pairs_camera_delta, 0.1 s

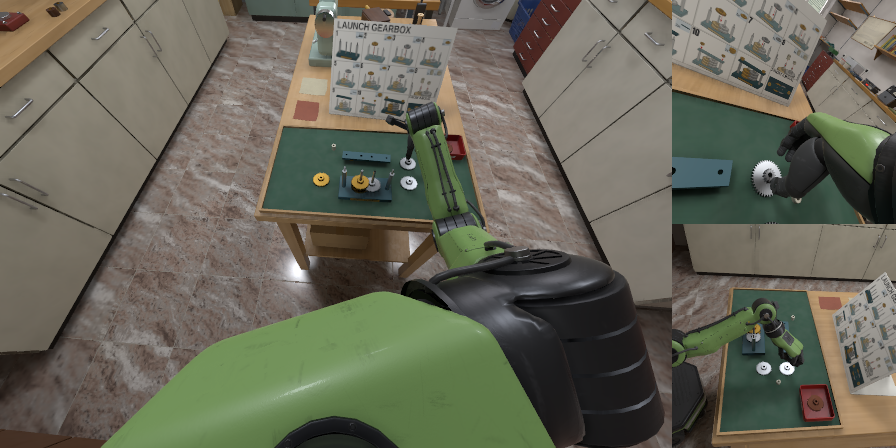R 257 -246 757, 0 45 89, 57 -73 37, 32, tips 15 23 125, 23 70 126, 6 70 125, -10 40 66. Base. Camera 639, 0 -45 -89

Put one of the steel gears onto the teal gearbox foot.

grip=-5 thumb thumb_x=+0 thumb_y=+3 thumb_z=+0 index index_x=+0 index_y=-3 index_z=+0 middle middle_x=+0 middle_y=-2 middle_z=+0 ring ring_x=+0 ring_y=+0 ring_z=+0 | base forward=+0 left=+0 turn_left=+0.0
